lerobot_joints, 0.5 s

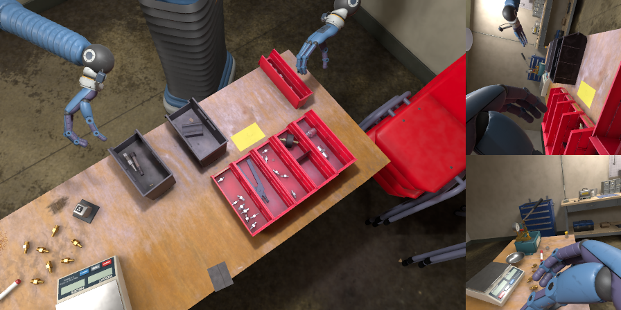R joints 100 28 -92 103 -150 84 -30, 873 18 327, 69 45 -58, 59 -80 8, 41, tips 15 13 144, 23 70 143, 6 70 142, -11 71 138. L joints 46 134 -73 131 -153 -23 -155, 380 640 214, 59 14 -80, -57 77 -29, 102, tips 15 17 141, 23 -100 142, 6 -100 142, -11 -101 138. Torso joints 305. Camera 1108 508 1138, -33 -8 -94, -23 97 0
{"right_j1.pos": 100.4, "right_j2.pos": 28.0, "right_j3.pos": -91.5, "right_j4.pos": 103.0, "right_j5.pos": -150.3, "right_j6.pos": 83.5, "right_j7.pos": -29.6, "right_grip.pos": 36, "right_thumb_x.pos": 15.1, "right_thumb_y.pos": 13.2, "right_thumb_z.pos": 144.2, "right_index_x.pos": 22.6, "right_index_y.pos": 69.5, "right_index_z.pos": 142.6, "right_middle_x.pos": 6.2, "right_middle_y.pos": 69.8, "right_middle_z.pos": 142.3, "right_ring_x.pos": -10.7, "right_ring_y.pos": 70.8, "right_ring_z.pos": 137.5, "left_j1.pos": 46.0, "left_j2.pos": 134.1, "left_j3.pos": -72.9, "left_j4.pos": 131.4, "left_j5.pos": -153.0, "left_j6.pos": -22.6, "left_j7.pos": -154.7, "left_grip.pos": 88, "left_thumb_x.pos": 15.4, "left_thumb_y.pos": 17.2, "left_thumb_z.pos": 141.1, "left_index_x.pos": 22.9, "left_index_y.pos": -99.6, "left_index_z.pos": 142.0, "left_middle_x.pos": 5.9, "left_middle_y.pos": -99.6, "left_middle_z.pos": 142.2, "left_ring_x.pos": -10.5, "left_ring_y.pos": -100.5, "left_ring_z.pos": 137.6, "t1.pos": 304.8}

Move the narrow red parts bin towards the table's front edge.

{"done": true}
